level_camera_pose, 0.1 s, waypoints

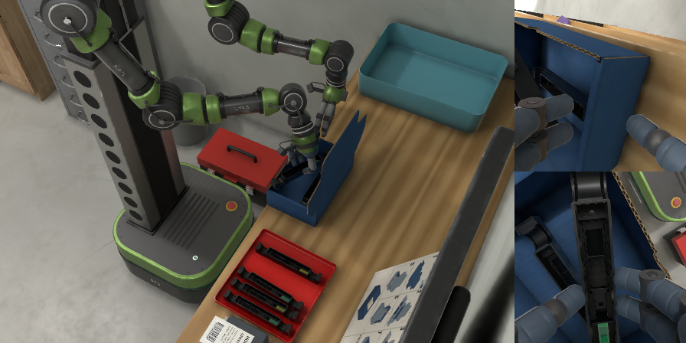R 58 1413 1060, -6 100 4, -54 -7 84, 19, tips 0 -19 145, 12 18 146, -12 17 147. L 129 1433 1208, -29 71 -65, 28 71 65, 39, tips 0 29 145, 12 -28 146, -12 -28 147. Base. Camera 1522, -4 80 59, 100 5 0
R514853515494600504446493584019t500500500i500500500m500500500 L532858552471571435528571565039t500500500i500500500m500500500 B500500500

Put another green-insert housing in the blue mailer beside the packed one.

R517869518493600505415491552004t500509497i500493498m500492498 L532858552472571435528571565039i500501500
